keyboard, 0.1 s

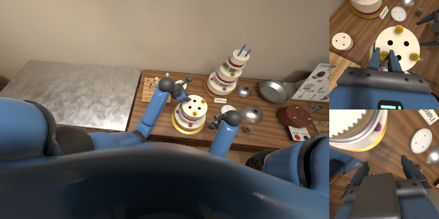R 335 688 230, 11 97 23, 79 -22 57, 94. L 144 590 362, 61 78 17, 27 0 -96, 25. Base. Camera 854, 0 90 43, 100 0 0

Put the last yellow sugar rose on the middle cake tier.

L> f1 x5
